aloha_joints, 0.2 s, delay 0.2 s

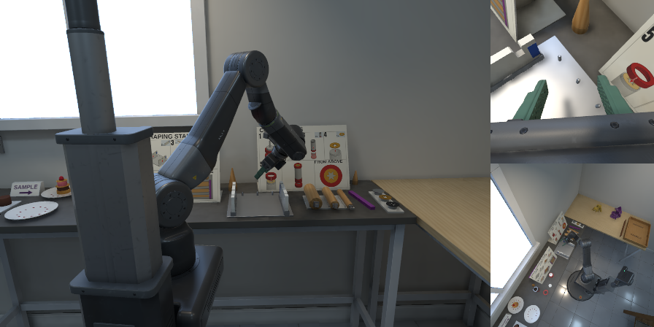R joints 41 50 82 -132 -64 -135, 600 -218 123, 38 55 -74, 89 -45 12, 64. Torso joints 480. Base. Camera -648 -303 496, 96 12 -26, 12 -99 -2
[0.720, 0.864, 1.424, -2.310, -1.125, -2.349, 0.58, 0.480, 0.000, 0.000, 0.000]

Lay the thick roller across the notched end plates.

[0.788, 0.854, 1.470, -2.139, -0.993, -2.313, 0.58, 0.480, 0.000, 0.000, 0.000]
